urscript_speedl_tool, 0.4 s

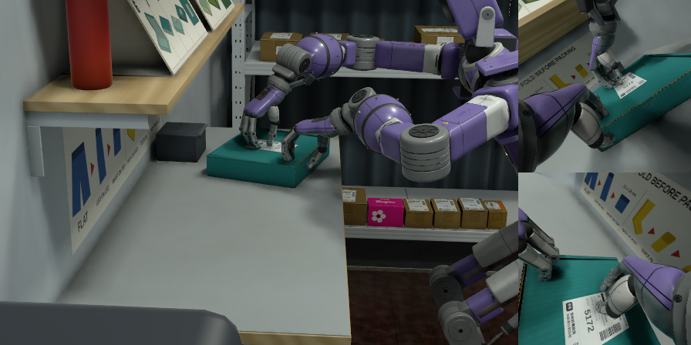R 13 585 1922, 5 100 -1, -90 4 -44, 20, tips 15 30 124, 21 65 126, 4 63 125, -13 65 121. L 104 597 1818, -30 95 12, 87 33 -36, 34, tips 15 -23 124, 21 -71 125, 4 -72 126, -13 -72 122. Base. Camera 655, 0 33 94, 100 -1 0

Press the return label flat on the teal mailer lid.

speedl(in_tool([-0.037, 0.008, -0.003, 0.00, 0.01, 0.01]), a=5) # right
rq_move(188) # right
set_thumb([0.000, 0.000, 0.000]) # right
set_index([0.001, -0.004, -0.001]) # right
set_middle([0.000, 0.003, 0.001]) # right
set_ring([0.000, 0.000, 0.000]) # right
speedl(in_tool([0.000, 0.000, 0.000, 0.00, 0.00, 0.00]), a=5) # left
rq_move(159) # left
set_thumb([0.000, 0.000, 0.000]) # left
set_index([0.000, 0.000, 0.000]) # left
set_middle([0.000, 0.003, -0.001]) # left
set_ring([0.000, 0.000, 0.000]) # left
set_base([0.000, 0.000, 0.000])
